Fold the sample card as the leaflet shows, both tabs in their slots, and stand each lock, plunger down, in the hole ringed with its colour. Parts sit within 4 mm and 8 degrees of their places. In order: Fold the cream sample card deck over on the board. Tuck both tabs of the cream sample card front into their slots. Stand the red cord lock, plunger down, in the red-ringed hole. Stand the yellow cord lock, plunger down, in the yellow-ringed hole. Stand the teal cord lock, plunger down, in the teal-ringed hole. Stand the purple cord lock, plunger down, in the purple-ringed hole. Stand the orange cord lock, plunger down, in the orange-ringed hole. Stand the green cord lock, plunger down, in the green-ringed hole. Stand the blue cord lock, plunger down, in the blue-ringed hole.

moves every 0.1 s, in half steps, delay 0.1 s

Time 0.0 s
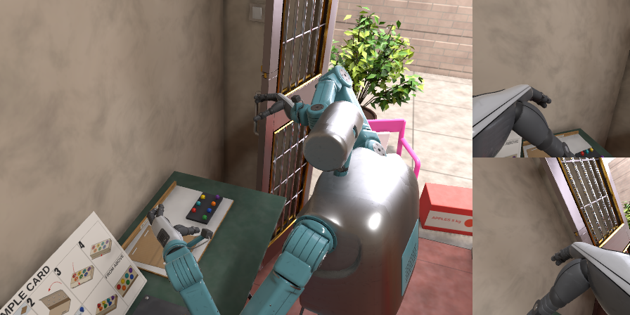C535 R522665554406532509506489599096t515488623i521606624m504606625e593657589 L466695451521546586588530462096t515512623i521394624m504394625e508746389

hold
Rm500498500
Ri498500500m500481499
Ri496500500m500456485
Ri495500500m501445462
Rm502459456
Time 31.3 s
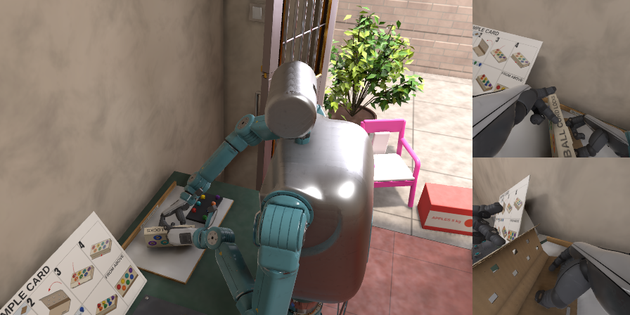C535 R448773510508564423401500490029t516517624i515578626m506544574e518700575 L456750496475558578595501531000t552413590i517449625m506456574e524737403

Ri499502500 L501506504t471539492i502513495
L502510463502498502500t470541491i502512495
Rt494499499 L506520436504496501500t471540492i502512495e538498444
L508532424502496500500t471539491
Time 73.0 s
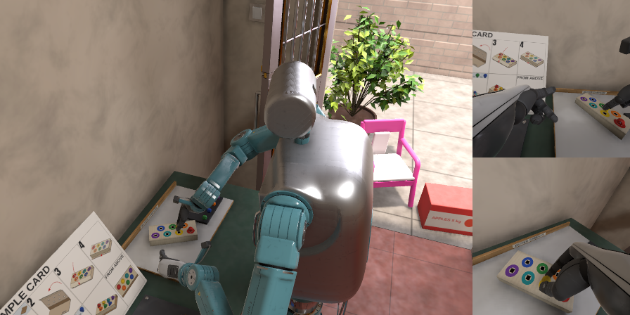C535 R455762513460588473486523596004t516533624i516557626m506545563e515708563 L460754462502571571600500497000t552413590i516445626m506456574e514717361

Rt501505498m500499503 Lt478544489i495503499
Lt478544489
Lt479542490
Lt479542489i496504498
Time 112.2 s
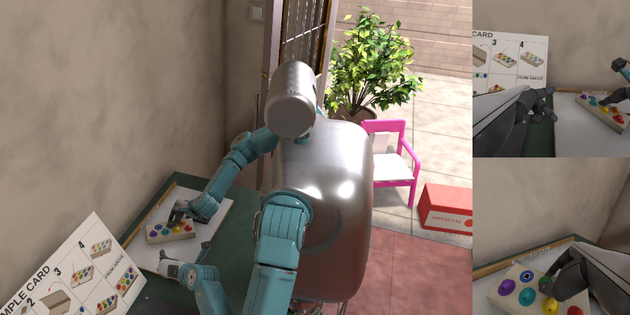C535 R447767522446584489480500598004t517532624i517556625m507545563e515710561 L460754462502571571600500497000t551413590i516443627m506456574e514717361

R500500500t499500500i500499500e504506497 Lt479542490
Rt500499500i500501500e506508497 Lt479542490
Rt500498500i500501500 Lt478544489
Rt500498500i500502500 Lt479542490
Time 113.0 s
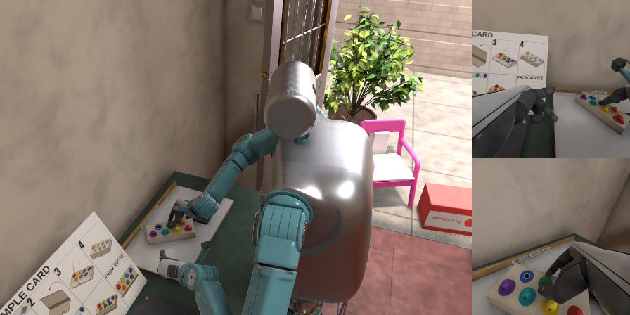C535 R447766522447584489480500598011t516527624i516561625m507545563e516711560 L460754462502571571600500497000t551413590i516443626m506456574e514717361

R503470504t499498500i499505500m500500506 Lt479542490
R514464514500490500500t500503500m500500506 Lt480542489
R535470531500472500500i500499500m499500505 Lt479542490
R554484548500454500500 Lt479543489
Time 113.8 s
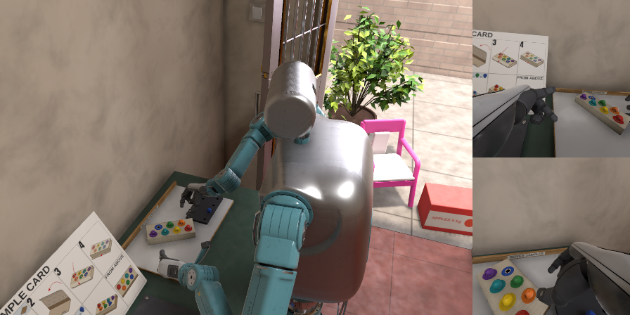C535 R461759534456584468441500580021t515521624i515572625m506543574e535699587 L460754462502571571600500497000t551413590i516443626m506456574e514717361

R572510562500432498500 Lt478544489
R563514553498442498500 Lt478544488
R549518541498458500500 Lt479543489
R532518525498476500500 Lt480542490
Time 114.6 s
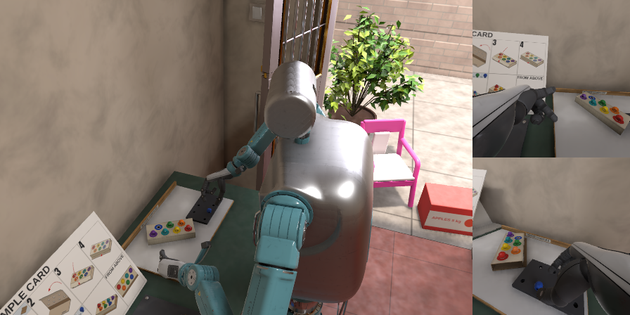C535 R482763549481584449406500535021t515521624i515572625m506543574e561681600 L460754462502571571600500497000t551413590i516443626m506456574e514717361

Lt479542490
Lt479542490
Lt480542490
Lt478544489
R497510494t500505500i500496500 Lt478544489
R496528486 Lt479542490
R493536483i500496500 Lt480542490
R494532485t500504500i500496500 Lt478544488
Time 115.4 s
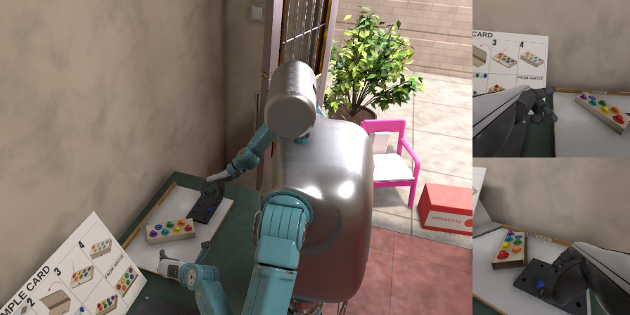C535 R481766548481584449406500535017t516525624i515569625m506543574e559684600 L460754462502571571600500497000t551413590i516443626m506456574e514717361

R496522490t500504500i500496500 Lt479542490
R499512494i500496500 Lt480542490
R500506498t500504500i500496500 Lt478544489
Rt500504500i500496500 Lt479542490
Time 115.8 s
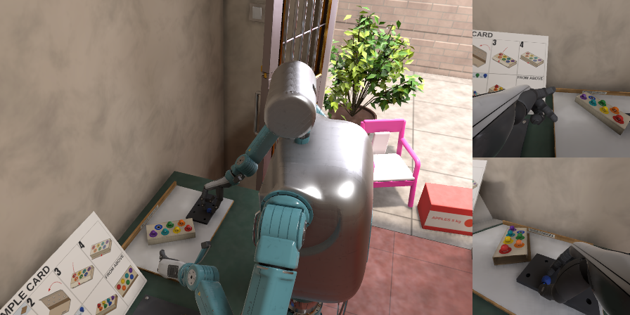C535 R480771545481584449406500535010t516529624i516565625m506543574e557688598 L460754462502571571600500497000t551413590i516443626m506456574e514717361

Rt499504500i500495500 Lt480543489
Rt499499500i500495500 Lt478544489
Ri500494500 Lt478544489
Ri501494500 Lt478544489
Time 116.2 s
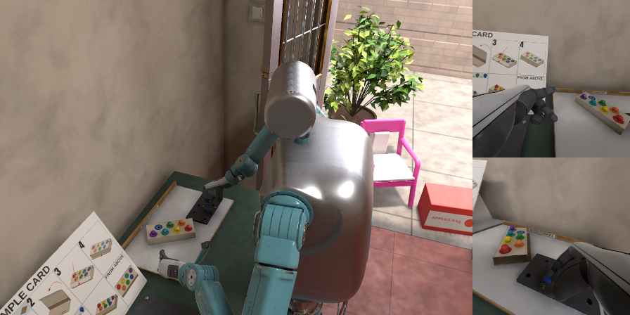C535 R480771545480584449406499535006t515531625i516561626m506543574e557688598 L460754462502571571600500497000t551413590i516443626m506456574e514717361

Ri501493500 Lt479542490
R502498500i501493500 Lt480543489
R498486498500500498500t500504499i500495498 Lt478544489
R493468495500504498500t501508498i501492496m500500498 Lt479542490
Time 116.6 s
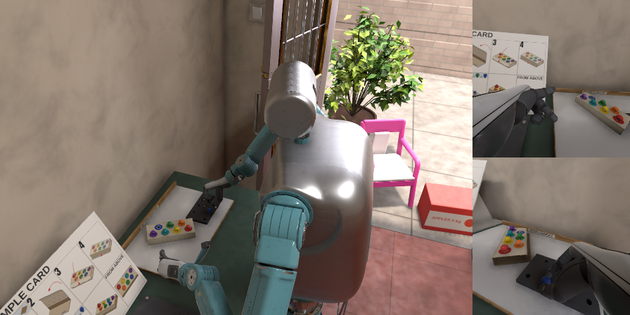C535 R480771545480584449406499535006t515529625i516557627m506543574e557688598 L460754462502571571600500497000t551413590i516443626m506456574e514717361

R476454486499514494500t501509498i501494497m500500497e475476506 Lt480542490
R453448471498530490500t501508498i501496497m500500497e447486498 Lt478544489
R429458458500544484500i501495498m500500497e414508481 Lt479543490
R413480447499556480500t501508498i501493497m500500497e380530456 Lt480543489
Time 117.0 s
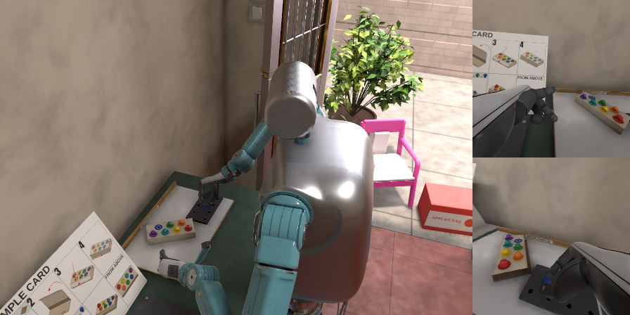C535 R475762542478584451411503545004t515530624i516556626m506544572e552684599 L460754462502571570600500497000t551413590i516443626m506456574e514717361

R402494440501562478500t501508498i502491497m500500497 Lt478544489
R397500437500566476500t501509498i502490497m500500497 Lt478544488
R397502437501566478500t501511497i502489496m500500497 Lt480543489
R402506440501564478500t501512497i501488496m500500497e379526375 Lt479542490
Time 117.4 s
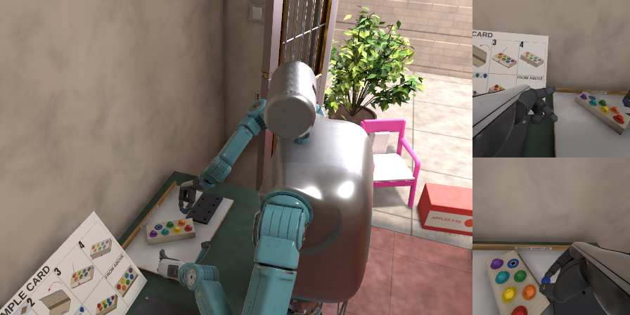C535 R455760531473588461440516578004t515531624i517556626m506544568e525692585 L460754462502571570600500497000t551413590i516443626m506456574e514717361

R419508450499554482500m500500497e407514385 Lt480543489
R442508463500536488500m500500497 Lt479542490
R466508479501522494500m500501498 Lt479543489
R482506491502512498500 Lt479542490
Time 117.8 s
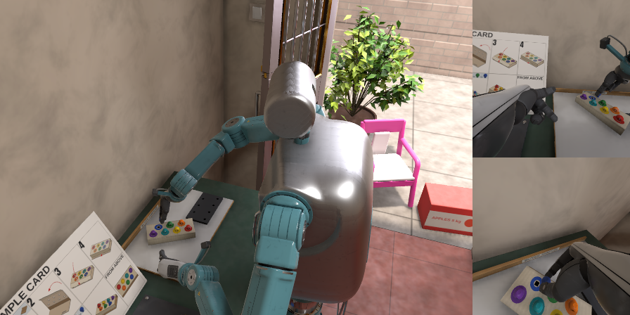C535 R438761521473592471476523594003t515532624i516556626m506544565e505696562 L460754462502571570600500497000t551413590i516443626m506456574e514717361

R491504495 Lt478544489
R495502497500502500500t500508498i501492497m500501499 Lt479543490
Rt500504499i501495498 Lt480542490
Ri501494498m500500501 Lt478544489
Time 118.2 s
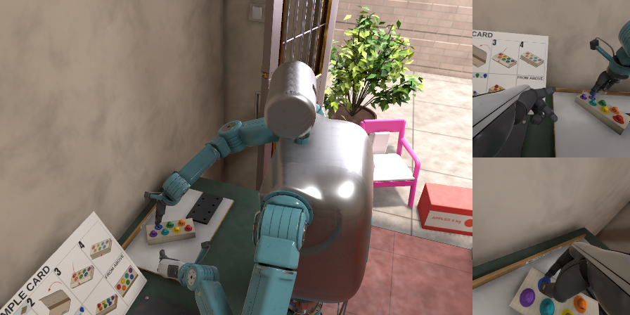C535 R435762519472592473482522596004t515532624i516556626m506545563e503696558 L460754462502571571600500497000t551413590i516443626m506456574e514717361

Rm500499502 Lt478544488
Lt479543489
Lt480542490
Lt478544488
Lt479542490
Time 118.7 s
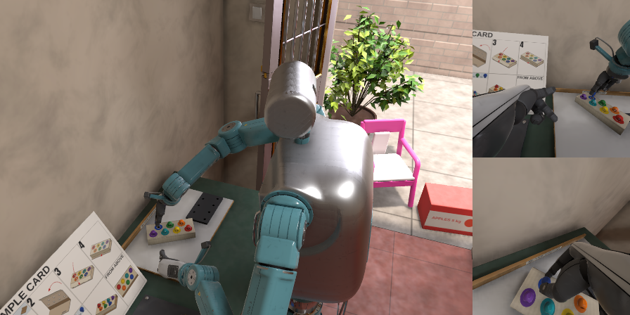C535 R435762519472592473482522596004t515531624i516556626m506545565e503696558 L460754462502571571600500497000t551413590i516443626m506456574e514717361

R500504502 Lt479543489
R501510504 Lt478544489
R501516506 Lt479542490
R499514504 Lt479542490
R498510502 Lt480542490
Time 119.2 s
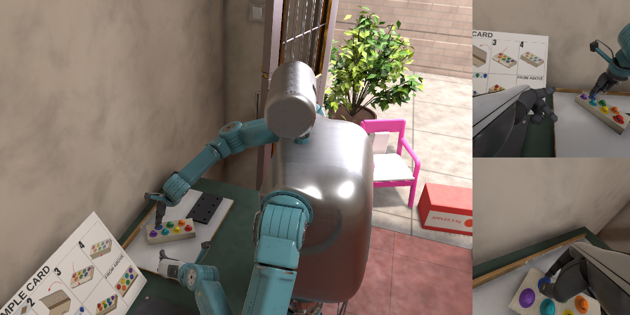C535 R435764520472592473482522596004t515531624i516556626m506545565e504697558 L460754462502571571600500497000t551413590i516443626m506456574e514717361

R496504501 Lt478544489
R496502503 Lt478544489
R494500503 Lt480542490
R498502502503500508500 Lt480542490
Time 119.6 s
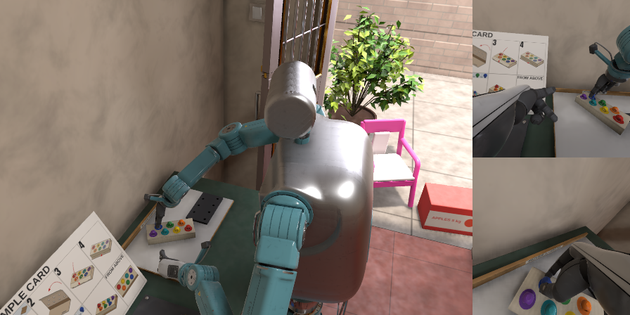C535 R435765520472592473482522596004t515531624i516556626m506545565e504698557 L460754462502571571600500497000t551413590i516443626m506456574e514717361

R504502497511500521500 Lt478544488
R509504495516500528500 Lt479542490
R509504495519500529500 Lt480542490
R509506495516500528500 Lt478544489
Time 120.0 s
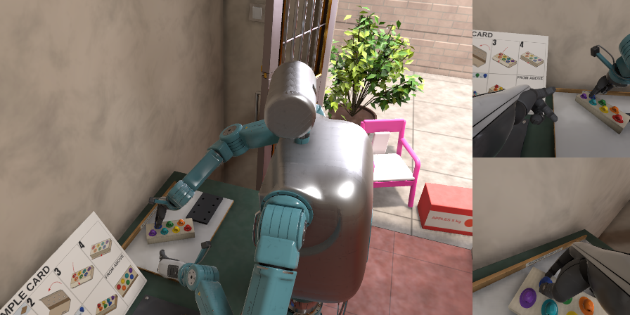C535 R435766520461590479479513597004t515531624i516556626m506545565e505700557 L460754462502571571600500497000t551413590i516443626m506456574e514717361

R507506495514500522500e513526490 Lt479542490
R505504495508500515500e511522492 Lt480543489
Rt500507498m500500501 Lt478544489
Rt500508498i501492498m501500500 Lt478544489
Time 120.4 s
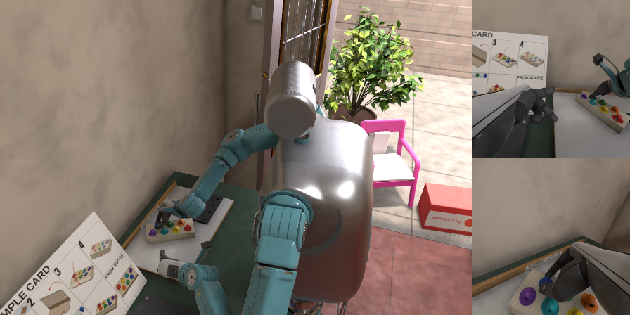C535 R436766520447584488478500598004t515531624i516556626m506545565e507704556 L460754462502571571600500497000t551413590i516443626m506456574e514717361

Rt500509498i502491497m500500499 Lt478544489
Rt500510497i502489496m500500498 Lt479542490
Rt500511497i502488495 Lt480543489
Lt478544489
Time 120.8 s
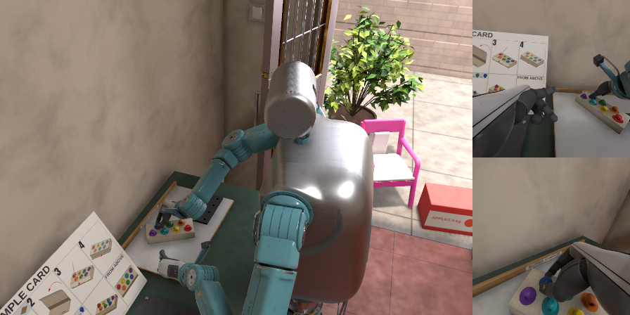C535 R436766520446584488478500598004t515532624i517556626m507545564e507705555 L460754462502571571600500497000t551413590i516443626m506456574e514717361

Lt479542490
Rt500506498i501494498 Lt480542490
R500500500t500500499i500500501e506506499 Lt478544489
Rt500499500i500501500e508508499 Lt479543490
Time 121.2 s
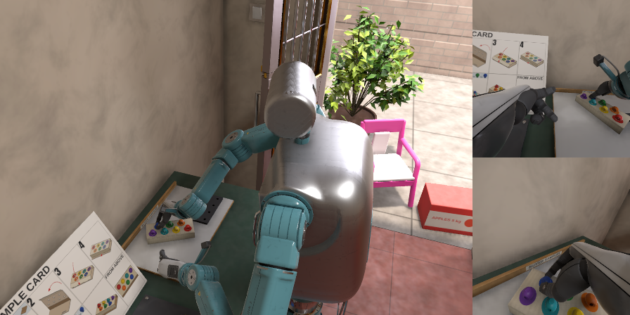C535 R436766520446584488478500598004t515532624i516556626m507545564e507705555 L460754462502571571600500497000t551413590i516443626m506456574e514717361

Rt500498500i500501499 Lt480543489
R500500500t500498500i500502499 Lt478544489
Rt500497500i500503500e504508499 Lt478544488
Rt500491500i499512500m500500503 Lt480543489
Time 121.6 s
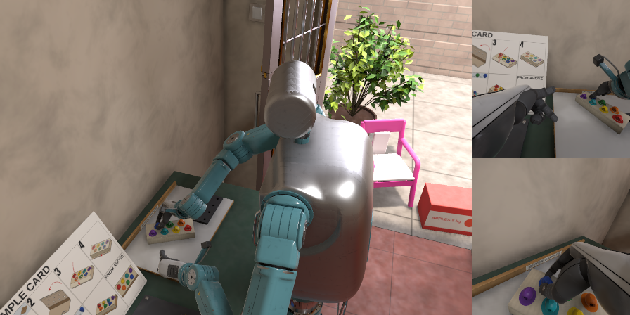C535 R436766520447584488478500598007t515530624i516558625m507544563e508706555 L460754462502571571600500497000t551413590i516443626m506456574e514717361

R500498500t500490501i499513500m500500504 Lt479542490
R500486500 Lt480543489
R500468500t500498500m500498505 Lt479543490
R505456505500498500500t500501500i500501500m500499507 Lt479543489
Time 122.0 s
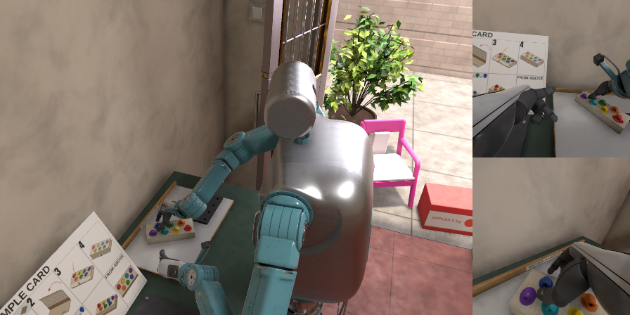C535 R436765519447584488478500598022t515520625i515571625m507544567e509706556 L460754462502571571600500497000t551413590i516443626m506456574e514717361

R512452510500496500500 Lt479542490
R530456522498492502500t500501500 Lt478544489
R552466536499486504500 Lt479543490
R570472550497480507500e561476594 Lt480542490
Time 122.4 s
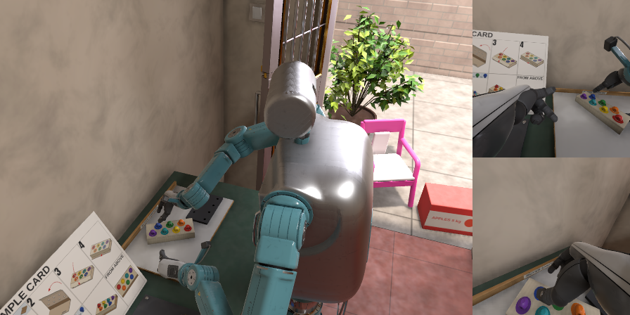C535 R439756522447583486475500597021t515521624i515572625m507543574e510703563 L460754462502571571600500497000t551413590i516443626m506456574e514717361

R582476558497476507500e576466601 Lt478544489
R584476562497474507500e590460599 Lt478544488
R586476560497474507500e603456593 Lt480543489
R582476556497476507500e607452578 Lt480542490
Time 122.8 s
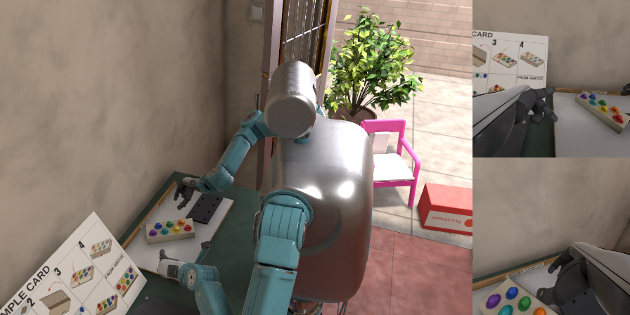C535 R455750533446580476459500591021t515521624i515572625m507543574e526697583 L460754462502571571600500497000t551413590i516443626m506456574e514717361

R575478551497478507500e605450563 Lt478544488
R561484541497482505500 Lt479543490
R545488529498486502500 Lt479543489
R527492518498492502500 Lt478544489
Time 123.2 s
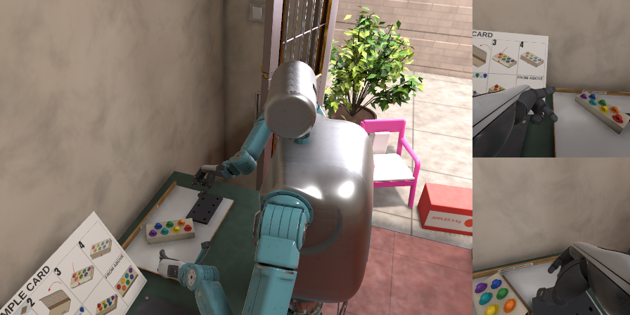C535 R471745543447577465445500584021t515521624i515572625m507543574e547687597 L460754462502571571600500497000t551413590i516444626m506456574e514717361

R511496508 Lt479542490
Lt479543490
Lt480542490
Lt478544489
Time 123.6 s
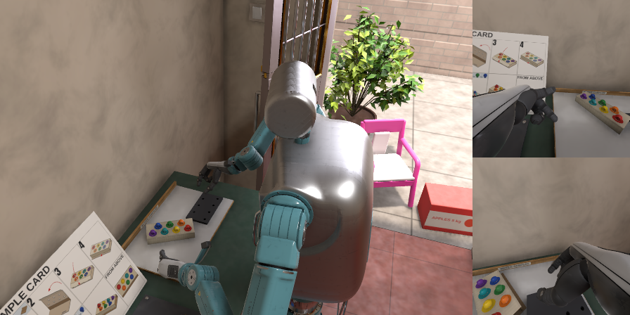C535 R475744546447576463442500582021t515521624i515572625m507543574e553684599 L460754462502571571600500497000t551413590i516444626m506456574e514717361

Lt478544489
Lt480542490
Lt480542490
Lt478544488
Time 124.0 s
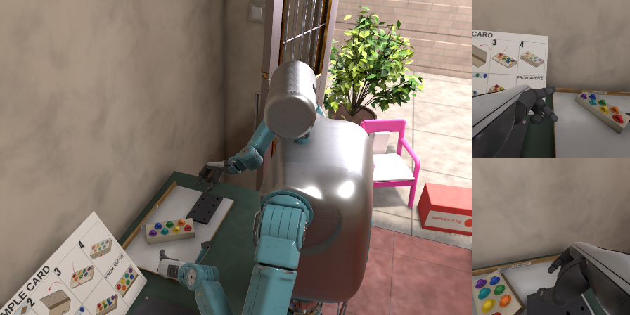C535 R475744546447576463442500582021t515521624i515572625m507543574e553684599 L460754462502571571600500497000t551413590i516444626m506456574e514717361

Lt479543490
Lt480542490
